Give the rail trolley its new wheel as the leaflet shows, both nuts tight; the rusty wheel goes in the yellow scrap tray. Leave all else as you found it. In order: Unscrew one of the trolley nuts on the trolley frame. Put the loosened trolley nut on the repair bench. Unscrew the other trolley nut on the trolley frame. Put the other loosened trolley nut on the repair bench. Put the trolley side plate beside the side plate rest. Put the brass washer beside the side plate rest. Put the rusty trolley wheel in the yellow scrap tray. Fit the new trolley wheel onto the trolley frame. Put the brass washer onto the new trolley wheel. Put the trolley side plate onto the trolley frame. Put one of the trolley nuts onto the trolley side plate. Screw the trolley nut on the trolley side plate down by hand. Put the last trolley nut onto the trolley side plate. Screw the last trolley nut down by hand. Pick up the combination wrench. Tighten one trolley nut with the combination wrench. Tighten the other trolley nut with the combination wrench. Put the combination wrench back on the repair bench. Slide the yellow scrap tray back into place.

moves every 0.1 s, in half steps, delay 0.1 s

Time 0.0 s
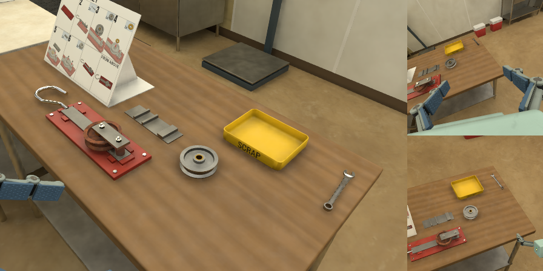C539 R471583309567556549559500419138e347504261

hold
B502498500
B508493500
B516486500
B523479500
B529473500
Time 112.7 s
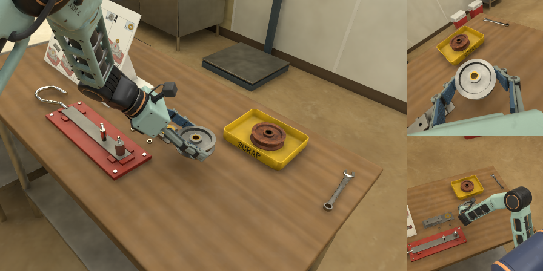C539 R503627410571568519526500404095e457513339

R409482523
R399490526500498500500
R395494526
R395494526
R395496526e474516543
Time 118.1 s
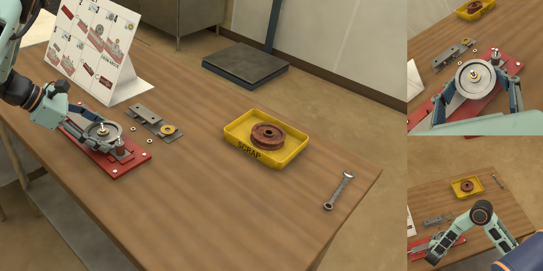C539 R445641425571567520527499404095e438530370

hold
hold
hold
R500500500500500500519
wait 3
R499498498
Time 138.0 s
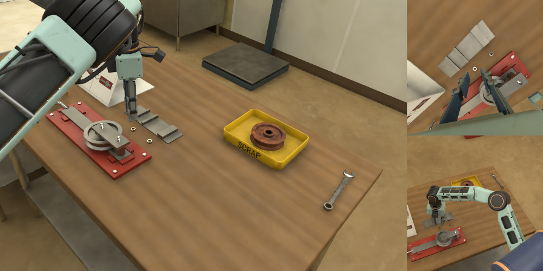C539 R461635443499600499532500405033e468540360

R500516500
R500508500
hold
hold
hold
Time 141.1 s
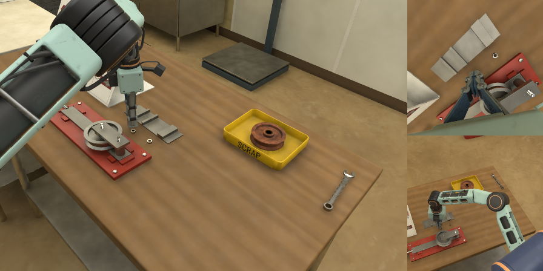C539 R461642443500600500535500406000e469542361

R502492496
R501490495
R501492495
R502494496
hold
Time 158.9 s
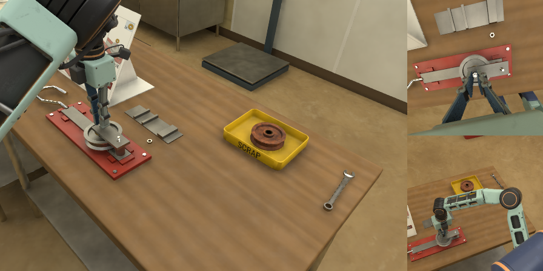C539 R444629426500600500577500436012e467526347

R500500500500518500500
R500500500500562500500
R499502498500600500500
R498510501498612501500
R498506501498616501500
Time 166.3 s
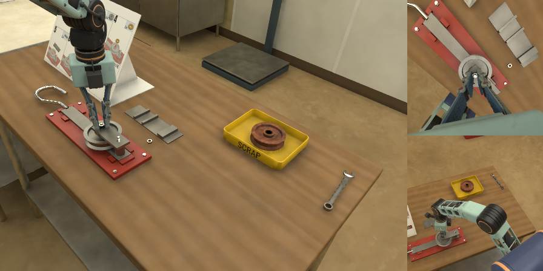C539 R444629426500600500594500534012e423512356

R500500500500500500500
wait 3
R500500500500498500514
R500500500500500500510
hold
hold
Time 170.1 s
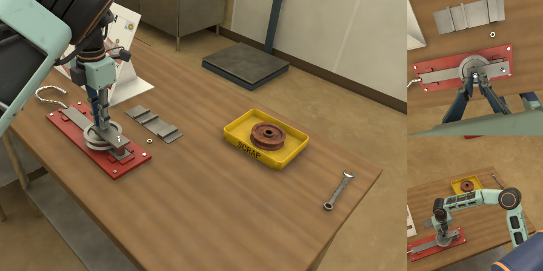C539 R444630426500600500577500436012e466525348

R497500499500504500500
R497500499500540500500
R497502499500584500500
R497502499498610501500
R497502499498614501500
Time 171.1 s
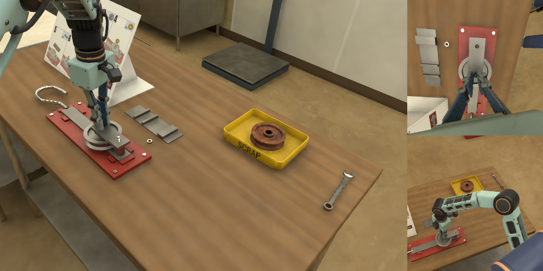C539 R445630426500600500440500420012e450516350

R497504499498614501500
R497504499500614500500
R497504499500614500500
R497504499497616499500
R497506499497616499500
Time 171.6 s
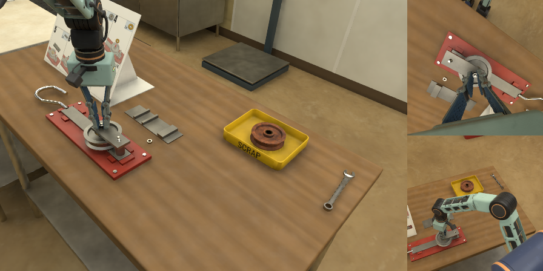C539 R444630426500600501400500505012e443514351

R497506499500612500500
R499506498500614500500
R499506498497614499500
R499506498497616499500
R499506498499614498500
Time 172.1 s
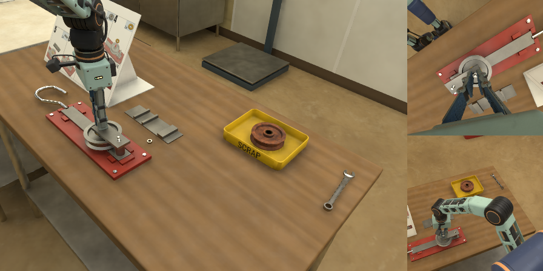C539 R444629426500600500469500595012e432512353

R499506498499614498500e478500506
R499506498497614499500
R501506497498614501500
R500508496499616498500
R500508496499612498500
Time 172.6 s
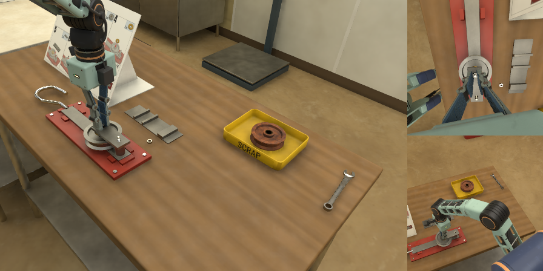C539 R444629426500600501570500572012e425512355

R500508496497576499500
R500506496497530499500
hold
hold
R500500500500500500500
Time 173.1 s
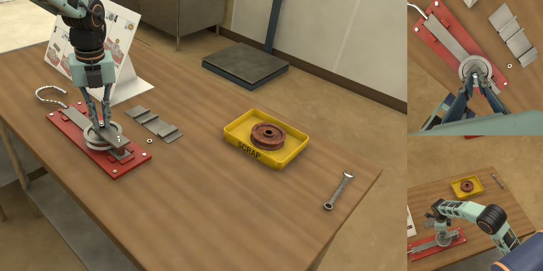C539 R444629426500600501594500534012e423512355

hold
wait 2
R500500500500500500514
R500500500500500500510
hold
hold
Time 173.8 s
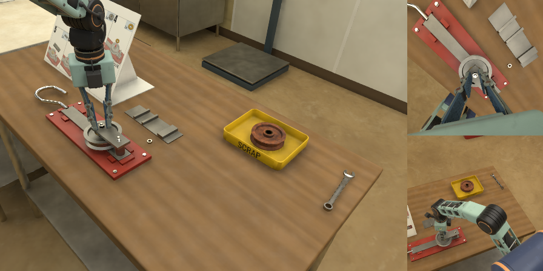C539 R444629426500600501594499534022e422512355

hold
R499502498498468501500
R498504497498420501500
R501504497500394500500
R500504500501388502500
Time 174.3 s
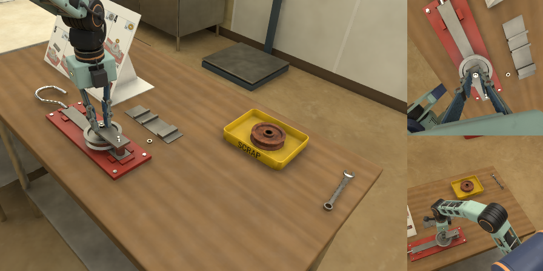C539 R444630426500600500567500574022e426512355

R500502500501384502500
R500502500500384500500
R500502500500386500500
R501502502499388503500
R503502501499388503500
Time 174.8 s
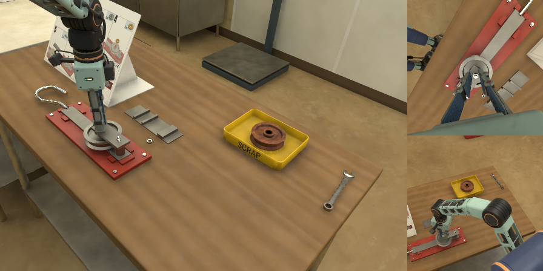C539 R444630426500600500465500594022e433512353

R503502501501386502500
R501502502503386501500
R498502501501386502500
R498502501500386500500e538510494
R501502502500386500500
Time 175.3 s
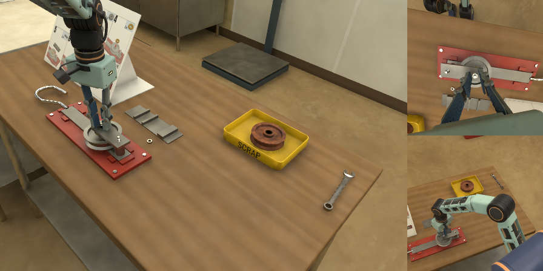C539 R444630425500600500403500522022e440513352

R501500502501386502500
R500500500501388502500
R500500500501386502500
R500500500500386500500
R501500502500386500500
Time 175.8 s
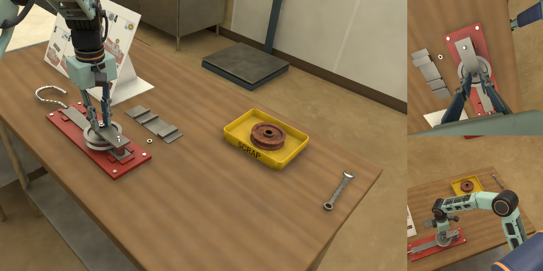C539 R444630426500600500444500417022e451517350

R500500500500386500500
R500500500503386501500
R500498500501388502500
R500500500500386500500e542526496
R501500502502388499478
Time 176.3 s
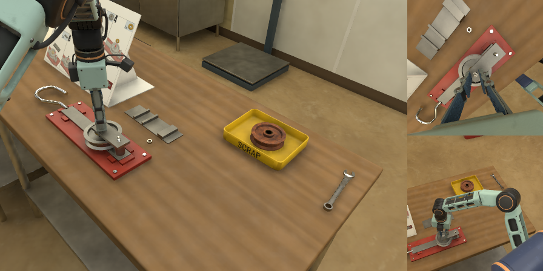C539 R444630426500600500548500412022e462523349

R500500500500418500500
R500500500500462500500
hold
hold
hold
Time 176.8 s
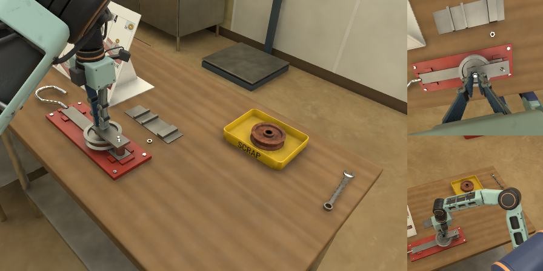C539 R444630426500600500577500436012e465525348

hold
R500500500500530500500
R500502500500578500500
R500502500500606500500
R500502500498612501500
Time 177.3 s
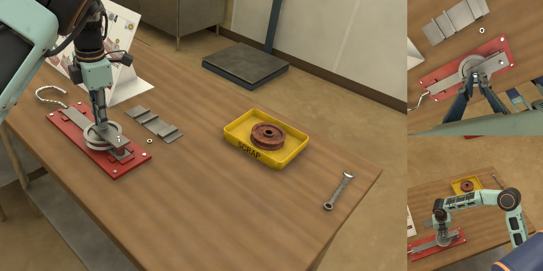C539 R444630426500600500547500412012e462523348

R498502501498612501500
R498502501497616499500
R497504499499614498500e466486506
R499504498499614498500
R499504498498612501500
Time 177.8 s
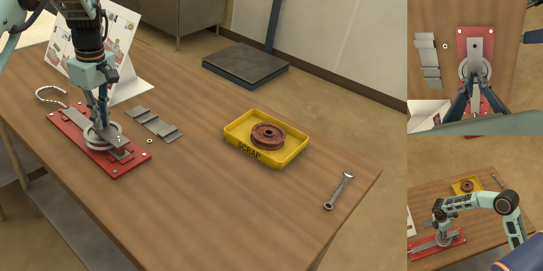C539 R444630426500600501435501424012e451517350

R499504498498614501500
R499504498497614499500
R497504499497614499500
R499504498498614501500
R499506498500612500500
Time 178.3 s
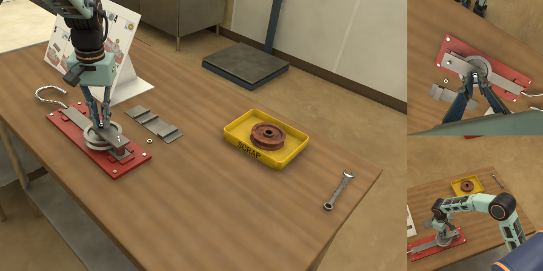C539 R444630426500600500401500512012e443514351

R499506498497614499500
R499506498497616499500
R498506497497614499500
R498506497499614498500
R498506497499614498500e476498507
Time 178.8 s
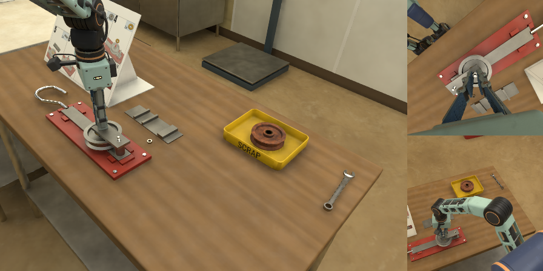C539 R444629426500600501476499597012e432512353

R498506497497612499500
R498506497498614501500
R498506497497614499500
R498508497497612499500
R498508497497612499500
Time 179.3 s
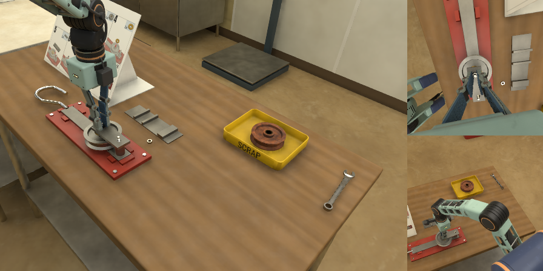C539 R444629426500600501574500567012e425512355

R498508497497584499500
R498508497497536499500
hold
hold
R500500500500500500500
hold
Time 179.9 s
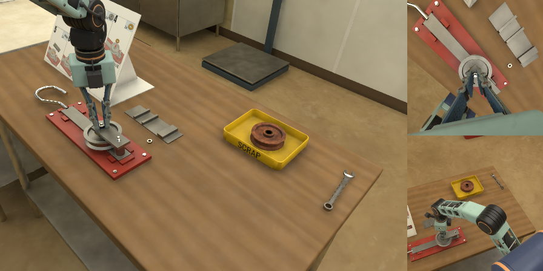C539 R444629426500600501594500534012e422512356

hold
hold
R500500500500498500514
R500500500500500500510
R500500500500500500500
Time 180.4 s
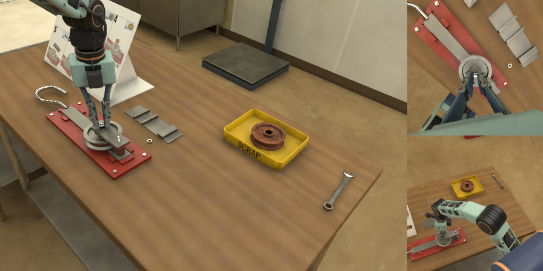C539 R444629426500600501594500534019e422512356

hold
R500502500500494500500
R499502498500454500500
R498504497500410500500
R499504498500390500500
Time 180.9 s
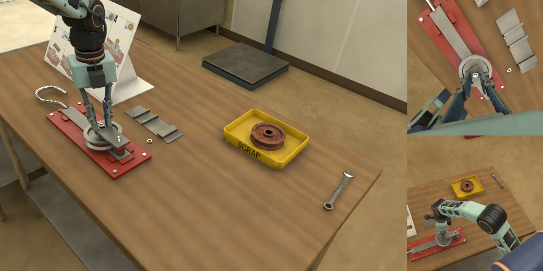C539 R444630426500600501583500555022e423512355

R498504501498386501500
R498504501498386501500
R500504500501386502500
R499504498501384502500
R500502500499386503500
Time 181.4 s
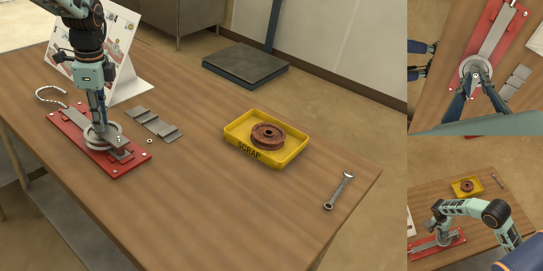C539 R444630425501600501479500598022e432512353

R502502503498388501500
R502502503500386500500
R500502500501386502500
R500502500499386503500
R501502502501386502500e538510494
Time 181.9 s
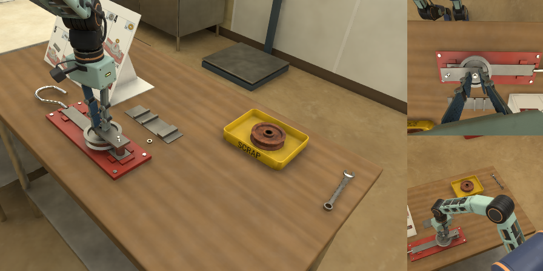C539 R444630425500600500404500527022e440513352

R501502502501386502500
R500502500500386500500
R498500501500386500500
R498500501501386502500
R501500502501386502500
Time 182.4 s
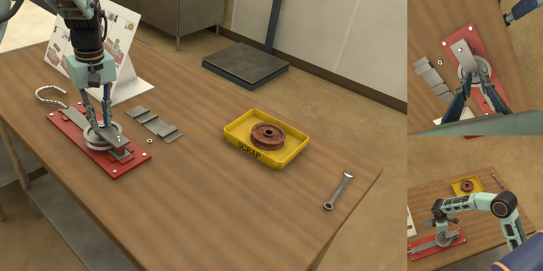C539 R444630426500600500424500435022e447516351

R501500502500386500500
R500500500500386500500e541518495
R500500500501386502500
R502500499501386502500
R501500502502386499500
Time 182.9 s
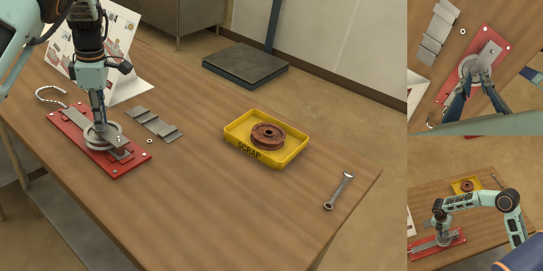C539 R444630426500600500533500406022e460521349

R500500500502392499478
R500500500500430500500
R500500500500474500500
hold
hold
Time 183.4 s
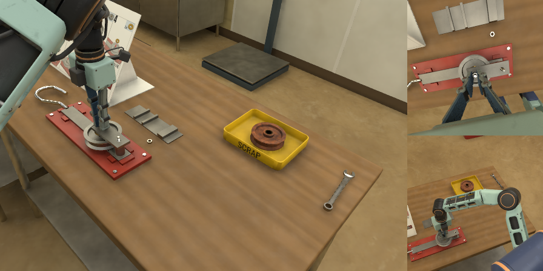C539 R444630426500600500577500436012e464524348

hold
R500500500500504500500
R500500500500542500500
R500500500500588500500
R498500501500610500500
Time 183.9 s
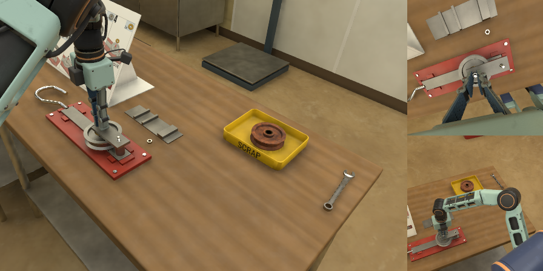C539 R444630426500600500551500414012e461522349

R498500501500614500500e470482504
R498502501498614501500
R498502501498614501500
R497502499499614498500
R497502499499614498500
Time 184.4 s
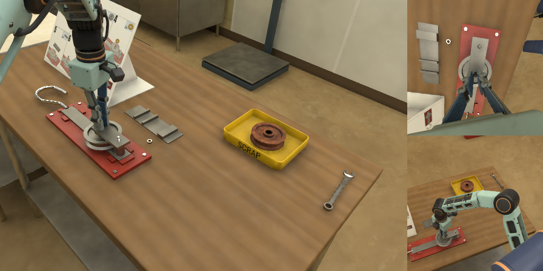C539 R444630426500600500446500416012e451517350

R499502498498612501500
R499502498498614501500
R497504499498616501500
R497504499497614499500
R497504499497614499500
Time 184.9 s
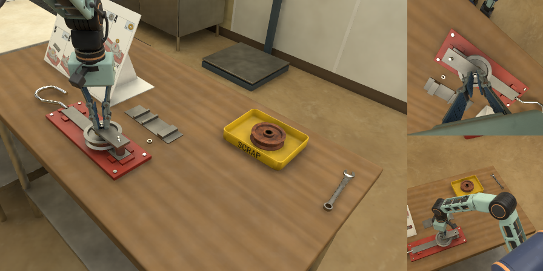C539 R444630426500600500400500509012e442514352

R499504498497614499500
R499504498500614500500
R499504498499612498500
R499504498497614499500e476498507
R498504497497614499500
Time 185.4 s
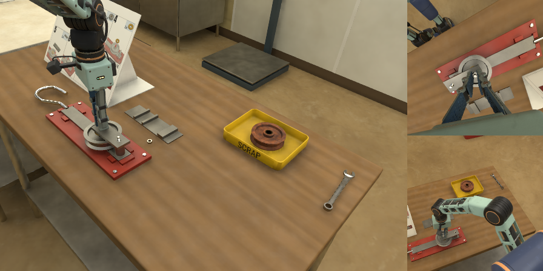C539 R444630426500600500462500592012e434512353

R498504497499614498500
R498506497499612498500
R498506497497588499500
R498506497498556501500
R498506497500540500500
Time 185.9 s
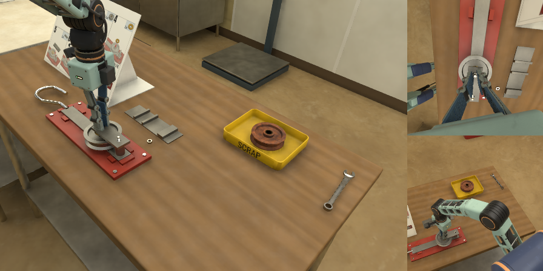C539 R444630426500600501546500589012e427512355

R498506497498534501500
R498506497497528499500
R498506497497526499500
R498506497498524501500
R498506497498520501500
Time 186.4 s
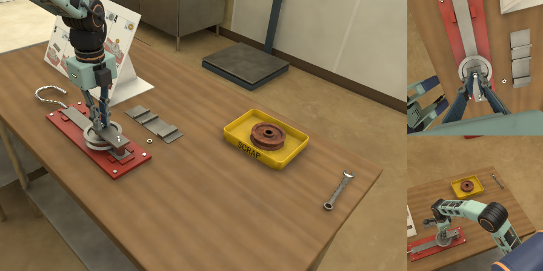C539 R444630426500600501568500573012e425512355

R498506497498514501500
hold
hold
R498506497498510501500
R498506497498518501500
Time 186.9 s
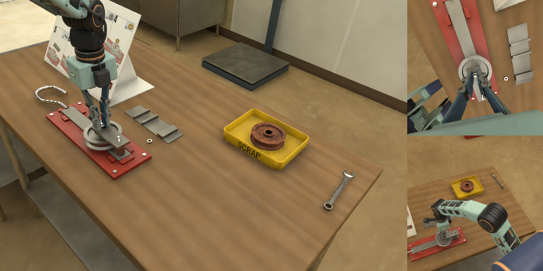C539 R444630426500600501574500567012e424512355

R498506497498522501500
R498506497497520499500
R498506497497512499500
R498506497500506500500
hold
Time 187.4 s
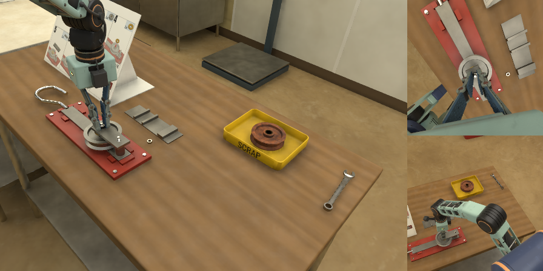C539 R444630426500600501582499557012e423512355

hold
R500500500500500500500
hold
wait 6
R500500500500500500514
R500500500500500500513
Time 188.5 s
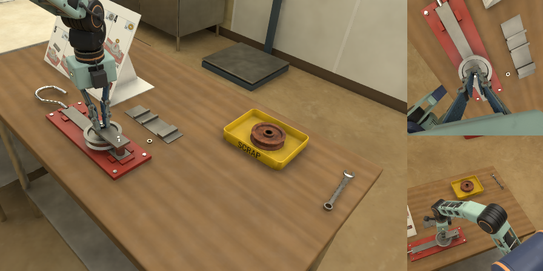C539 R444630426500600501582499557012e423512355

hold
hold
hold
R499494498498482501500
R499482498498454501508
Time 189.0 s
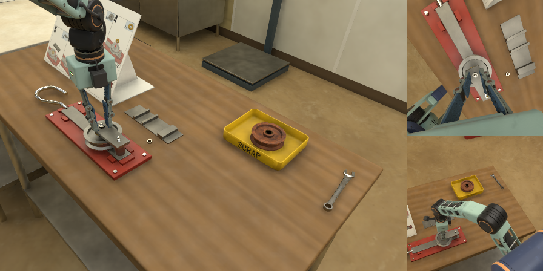C539 R444629426500600501581499559025e423512355

R517472502498426501500
R545468506500404500500
R576478511501392502500
R596490514501388502500
R597506515500390500500
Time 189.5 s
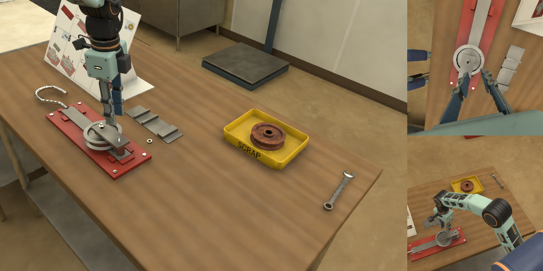C539 R459623428500600500501500600033e435513354

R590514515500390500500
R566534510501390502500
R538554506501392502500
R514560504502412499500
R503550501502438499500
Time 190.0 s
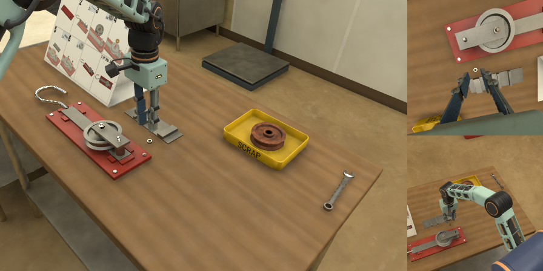C539 R474634430500600499417500556033e450522357

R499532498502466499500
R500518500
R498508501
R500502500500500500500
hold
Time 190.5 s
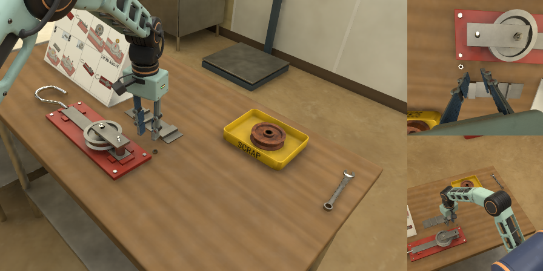C539 R474639430500600500410500543033e452524358

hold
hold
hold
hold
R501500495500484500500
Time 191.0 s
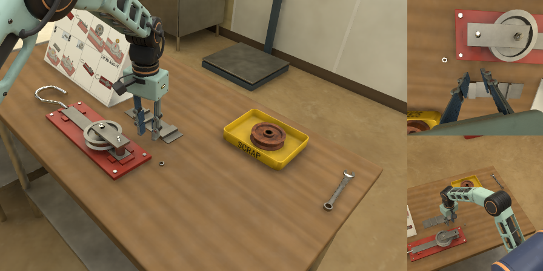C539 R474639430500600500410500543033e452524358

R506500490500462500500
R509498483500438500500
R513498479500420500500
R514500476501412502500
R514500473501410502500
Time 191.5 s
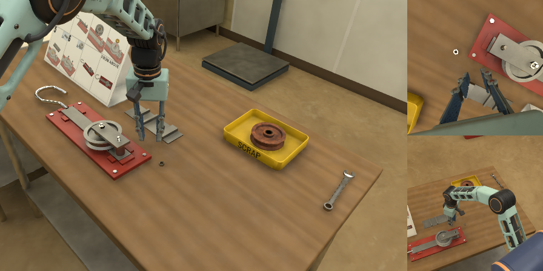C539 R477639425500600500401500483033e458523353

R514500473500408500500e536500467
R514498476500408500500
R515500475500410500500
R514500476500410500500
R513500474500410500500
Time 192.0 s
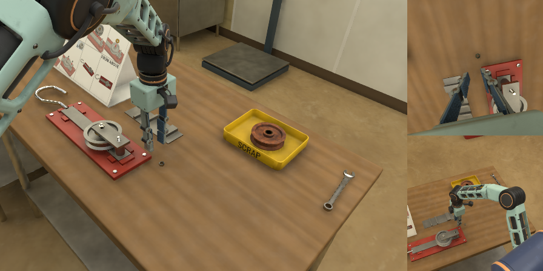C539 R481638418500600500450500414033e466523344

R514500476501414502500
R511500480501432502500
R508500486500452500500
R501500495500476500500
R500500500500492500500
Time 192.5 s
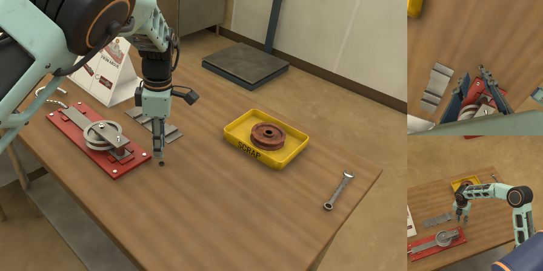C539 R483638413500600500503500400033e472524339

hold
R500500500
R501500497
R508500482500502500500
R513500467500504500500
